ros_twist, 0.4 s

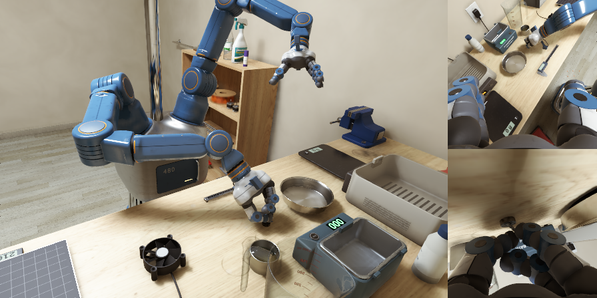R 661 22 37, 70 32 -64, -11 93 35, 0, tips 0 -17 113, 16 0 112, -16 -16 91. L 444 288 303, 53 -52 -67, -78 -62 -14, 115, tips 0 72 116, 15 -71 117, -15 -71 117. Camera 1033 -416 495, -72 53 -46, 57 82 6

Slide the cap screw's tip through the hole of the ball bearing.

right_twist: {linear: {x: 0.000, y: 0.000, z: 0.000}, angular: {x: 0.00, y: 0.00, z: 0.00}}
right_gripper: {position: 0.038}
right_thumb: {thumb_x: 0.000, thumb_y: -0.042, thumb_z: 0.000}
right_index: {index_x: -0.003, index_y: 0.040, index_z: 0.003}
right_middle: {middle_x: 0.000, middle_y: 0.044, middle_z: -0.002}
left_twist: {linear: {x: 0.000, y: 0.000, z: 0.000}, angular: {x: 0.00, y: 0.00, z: 0.00}}
left_gripper: {position: 0.115}
left_thumb: {thumb_x: 0.000, thumb_y: 0.000, thumb_z: 0.000}
left_index: {index_x: 0.000, index_y: 0.000, index_z: 0.000}
left_middle: {middle_x: 0.000, middle_y: 0.000, middle_z: 0.000}
